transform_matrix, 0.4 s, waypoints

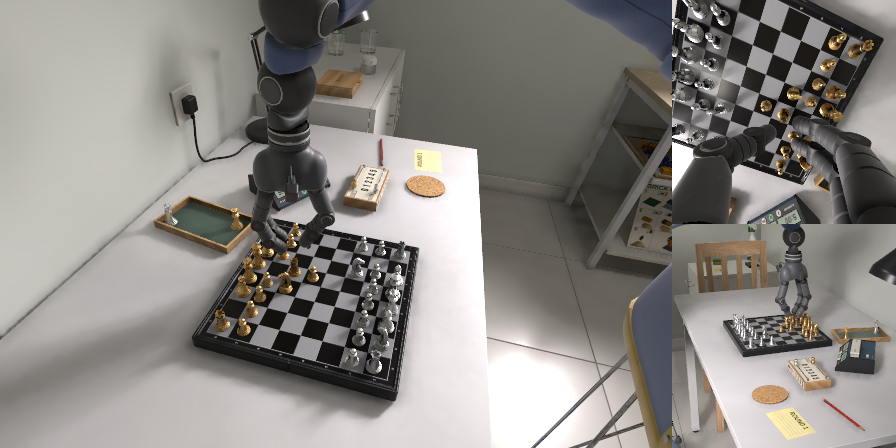R 680 -117 99, 0 0 -100, 91 42 0, 20, tips 0 -22 177, 15 20 179, -15 21 178. Camera 442 338 532, 26 -74 -62, -93 -36 4
matrix: -0.415 0.910 -0.001 0.680 0.910 0.415 -0.001 -0.117 -0.001 -0.001 -1.000 0.099; gripper: 0.020; thumb: 0.000 -0.022 0.177; index: 0.015 0.020 0.179; middle: -0.015 0.021 0.178

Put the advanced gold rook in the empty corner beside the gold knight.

matrix: -0.415 0.910 -0.001 0.680 0.910 0.415 -0.001 -0.117 -0.001 -0.001 -1.000 0.056; gripper: 0.019
